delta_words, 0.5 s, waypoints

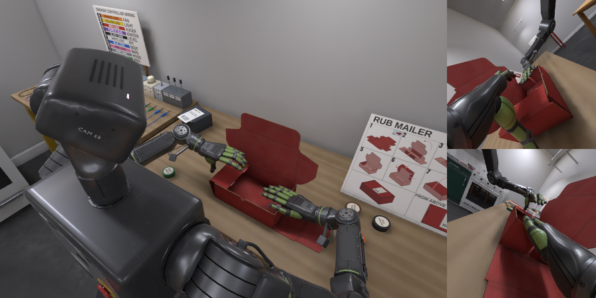R 154 789 574, -49 83 27, -61 -55 57, 28, tips 50 105 75, 27 144 97, 4 154 102, -18 145 97, -39 124 84. L -24 709 723, 53 83 -18, -67 54 51, 96, tips 15 36 106, 21 -130 107, 4 -130 108, -13 -131 104, -30 -124 84. Base. Camera 797, -4 64 77, 100 6 0

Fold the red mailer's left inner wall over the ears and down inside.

R left 1 down 12 near 2 tipnear 1 open 2t500498503i500499500m500500500r500500500l498497503 L right 3 up 11 near 2 tipnear 6 tipright 7t500500500i500500500m500500500r500500500l500498499
